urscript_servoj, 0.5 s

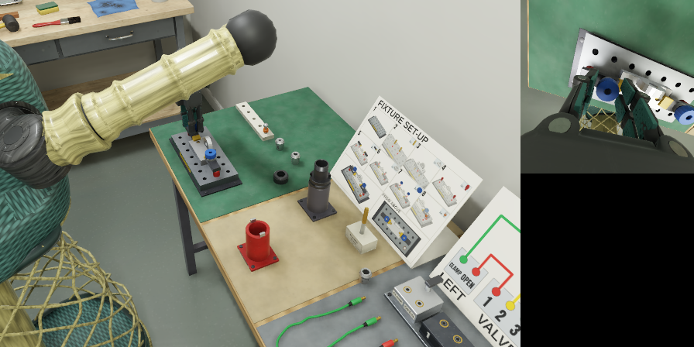R joints 115 29 51 116 100 59 -85, 635 -61 950, -1 -1 -100, -32 -95 1, 41. Torso joints 708. Camera -216 -1115 1894, 57 50 -66, 66 -75 0
servoj([2.0010, 0.5076, 0.8944, 2.0208, 1.7535, 1.0232, -1.4839])
rq_move(162)
set_torso([0.708])

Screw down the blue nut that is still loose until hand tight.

servoj([1.9634, 0.5328, 0.9434, 2.0204, 1.7272, 1.0660, -2.3158])
